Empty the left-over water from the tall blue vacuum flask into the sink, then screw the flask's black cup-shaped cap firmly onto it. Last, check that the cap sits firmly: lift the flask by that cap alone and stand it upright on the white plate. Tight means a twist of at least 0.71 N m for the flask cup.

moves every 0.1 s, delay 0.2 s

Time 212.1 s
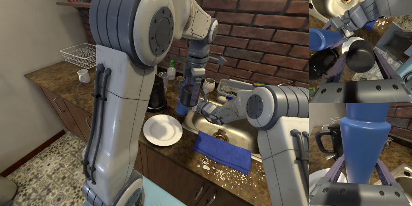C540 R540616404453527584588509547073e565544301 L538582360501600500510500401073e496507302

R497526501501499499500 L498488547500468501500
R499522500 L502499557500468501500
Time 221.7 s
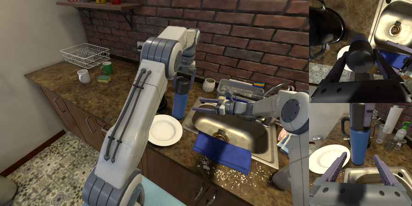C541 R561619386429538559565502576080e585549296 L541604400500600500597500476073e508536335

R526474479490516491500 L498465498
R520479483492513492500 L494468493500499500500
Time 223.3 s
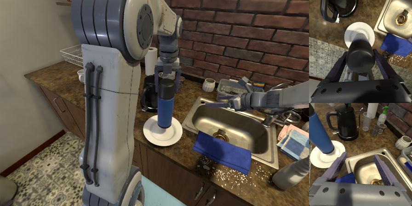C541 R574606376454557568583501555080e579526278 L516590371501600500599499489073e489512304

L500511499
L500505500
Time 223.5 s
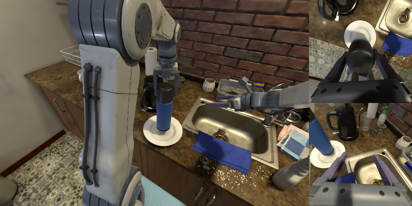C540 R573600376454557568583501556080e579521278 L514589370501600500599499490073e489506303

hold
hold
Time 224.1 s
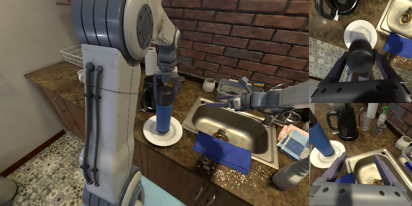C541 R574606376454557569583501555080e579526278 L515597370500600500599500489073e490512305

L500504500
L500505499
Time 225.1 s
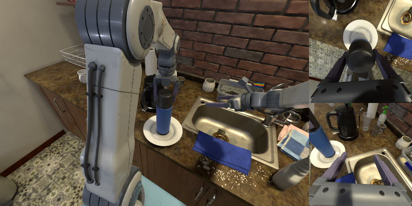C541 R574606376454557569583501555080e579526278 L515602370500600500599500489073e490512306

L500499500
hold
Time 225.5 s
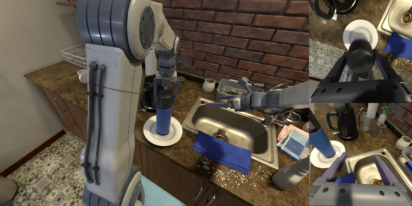C541 R574606376454557569583501555080e579526278 L515603371500600500599500489073e490513307

hold
hold
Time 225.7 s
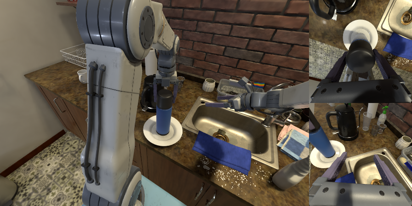C541 R574606376454557569583501555080e579526278 L515602370500600500599500489073e490513306

L500500499500500500510
hold
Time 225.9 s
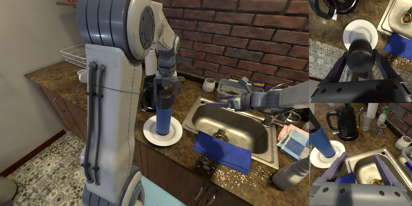C541 R574606376454557569583501555080e579526278 L515602370500600500599500489073e490513306

hold
L500500500
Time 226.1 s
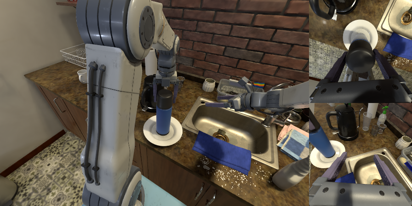C541 R574606376454557569583501555080e579526278 L515602370500600500599500489080e490513306

L500495500
L500484500
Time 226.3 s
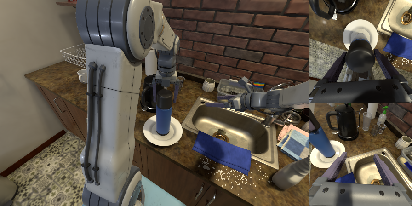C541 R574606376454557569583501555080e579526278 L515602370500600500599500489080e490513306

L500471500
L500458500501500499500
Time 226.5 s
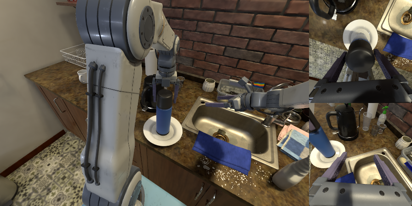C541 R574606376454557569583501555080e579526278 L515602370500600500599500489080e490512306

L499454500503500498500
L499455499509500496500
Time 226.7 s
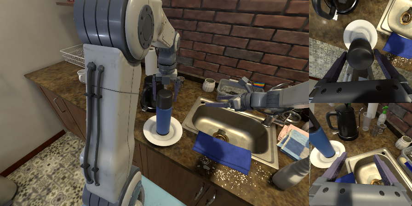C541 R574606376454557569583501555080e579526278 L515598370500600500599500489080e490512305

L499462498517500494500
L499470497525500491500
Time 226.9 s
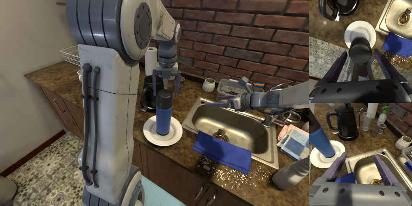C541 R574606376454557569583501555080e579526278 L515591370501600501599499490080e489511303

L499476497530500489500
L499479497532500487500
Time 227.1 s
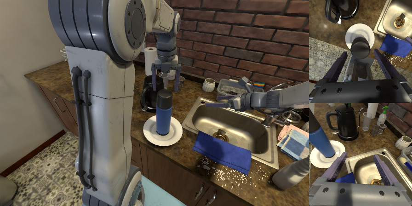C540 R573600376454557568583501556080e579521278 L514579370504600509599497490080e486504296

L499482497530500488500
L499485497524500491500
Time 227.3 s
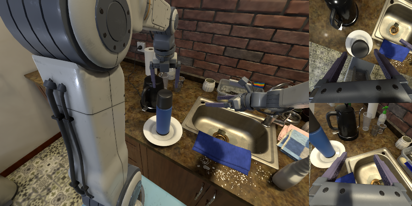C541 R574606376454557568583501555080e579526278 L515580370509597524599493489080e482508287

L499490498516500494500
hold
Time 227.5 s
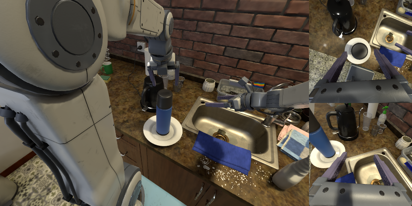C541 R574606376454557568583501555080e579526278 L515577369516590541598488487080e478507276

hold
hold
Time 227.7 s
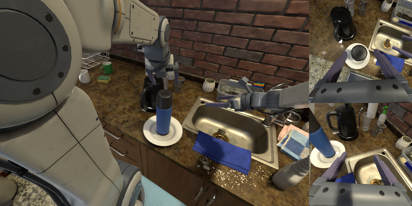C541 R574606376454557568583501555080e579526278 L515575369520584551598486486080e476508270

L500499500501500500500
hold
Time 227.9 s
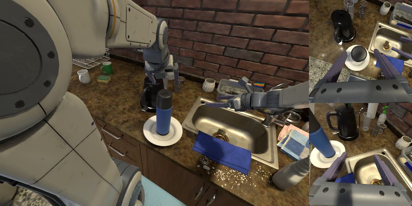C541 R574606376454557569583501555080e579526278 L514575369521582553598485485080e475508268

hold
hold
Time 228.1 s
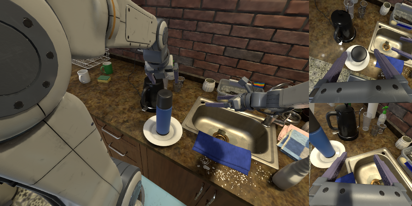C541 R574606376454557569583501555080e579526278 L514575369521582553598485485080e475508268

hold
hold
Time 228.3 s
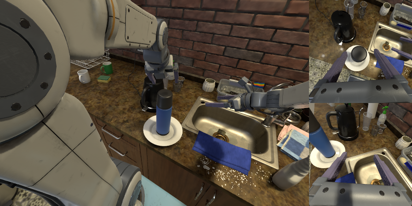C541 R574606376454557569583501555080e579526278 L514575369521582553598485485080e475508268

hold
hold
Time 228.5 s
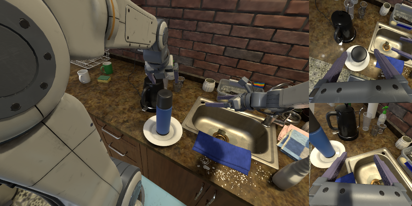C541 R574606376454557569583501555080e579526278 L514575369521582553598485485080e475508268

hold
hold
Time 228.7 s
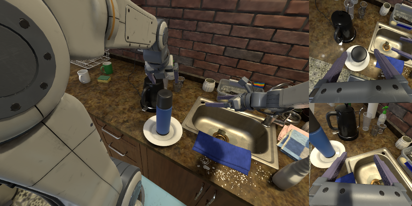C541 R574606376454557569583501555080e579526278 L514575369521582553598485485080e475508268

hold
hold
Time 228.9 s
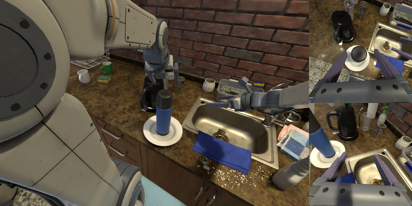C541 R574606376454557569583501555080e579526278 L514575369521582553598485485080e475508268

hold
hold
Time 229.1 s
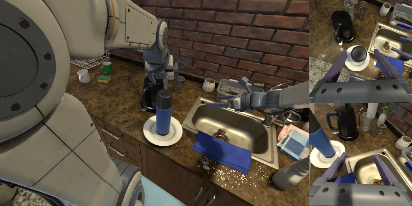C541 R574606376454557569583501555080e579526278 L514575369521582553598485485080e475508268

hold
hold
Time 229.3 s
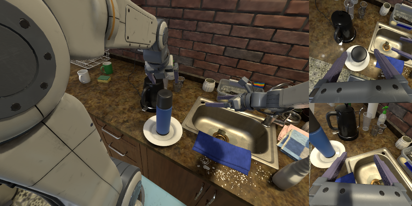C541 R574606376454557569583501555080e579526278 L514575369521582553598485485080e475508268

hold
hold
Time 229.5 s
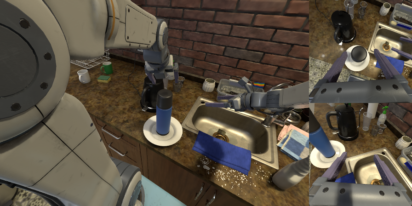C541 R574606376454557569583501555080e579526278 L514575369521582553598485485080e475508268

done
